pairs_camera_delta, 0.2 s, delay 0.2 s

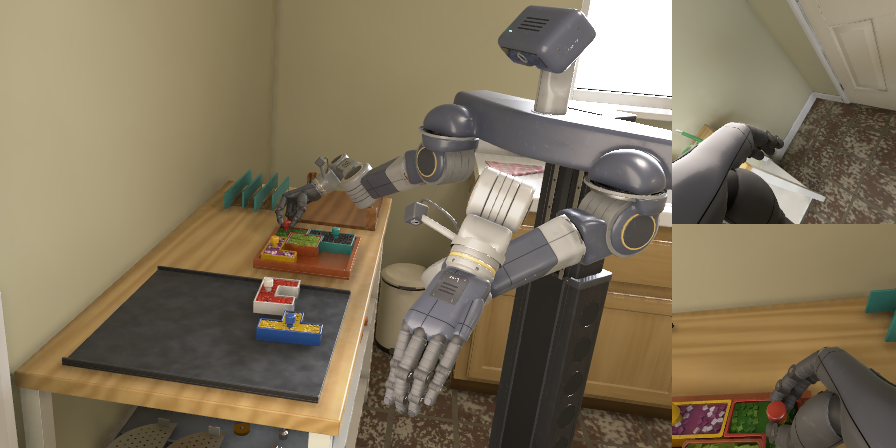R -146 -5 1930, -29 90 -32, -91 -16 39, 16, tips 14 27 125, 24 58 125, 7 58 124, -10 41 57, -20 37 58. L 105 186 802, -7 94 34, 63 -22 74, 96, tips 15 12 123, 21 -106 124, 4 -106 125, -13 -107 122, -28 -104 102. Base. Camera 721, 7 -94 -34

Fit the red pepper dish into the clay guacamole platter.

R: position x=-2 y=-18 z=-11 rotation rx=+0.7 ry=-0.9 rz=-0.2 grip=+16 thumb thumb_x=+1 thumb_y=-8 thumb_z=+0 index index_x=+0 index_y=+13 index_z=+0 middle middle_x=+0 middle_y=+12 middle_z=+0 ring ring_x=+0 ring_y=+0 ring_z=+2 little little_x=+1 little_y=+1 little_z=+0 | L: position x=+0 y=+0 z=+0 | base forward=+0 left=+0 turn_left=+0.0
